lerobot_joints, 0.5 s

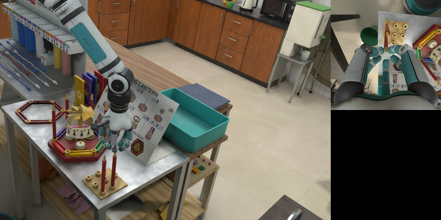R joints 57 51 88 0 41 -94, 383 -500 1015, 0 0 -100, 80 60 0, 24, tips 0 -19 146, 19 -6 146, 12 16 146, -12 16 147, -19 -6 146. Torso joints 883. Base. Camera -258 -1159 1715, 70 51 -50, 65 -75 14
{"j1.pos": 57.2, "j2.pos": 50.5, "j3.pos": 88.1, "j4.pos": 0.3, "j5.pos": 41.2, "j6.pos": -94.2, "grip.pos": 15, "thumb_x.pos": 0.0, "thumb_y.pos": -19.5, "thumb_z.pos": 146.1, "index_x.pos": 19.1, "index_y.pos": -6.4, "index_z.pos": 146.4, "middle_x.pos": 11.9, "middle_y.pos": 16.3, "middle_z.pos": 146.4, "ring_x.pos": -12.0, "ring_y.pos": 16.3, "ring_z.pos": 146.5, "little_x.pos": -19.0, "little_y.pos": -6.4, "little_z.pos": 146.2, "t1.pos": 883.4, "forward.pos": 0.0, "left.pos": 0.0, "turn_left.pos": 0.0}

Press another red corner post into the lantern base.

{"j1.pos": 57.0, "j2.pos": 52.5, "j3.pos": 87.5, "j4.pos": -0.2, "j5.pos": 40.0, "j6.pos": -92.7, "grip.pos": 15, "thumb_x.pos": 0.0, "thumb_y.pos": -19.4, "thumb_z.pos": 146.1, "index_x.pos": 19.0, "index_y.pos": -6.4, "index_z.pos": 146.4, "middle_x.pos": 12.0, "middle_y.pos": 16.3, "middle_z.pos": 146.4, "ring_x.pos": -12.6, "ring_y.pos": 16.9, "ring_z.pos": 146.4, "little_x.pos": -18.9, "little_y.pos": -6.4, "little_z.pos": 146.1, "t1.pos": 883.4, "forward.pos": 0.0, "left.pos": 0.0, "turn_left.pos": 0.0}
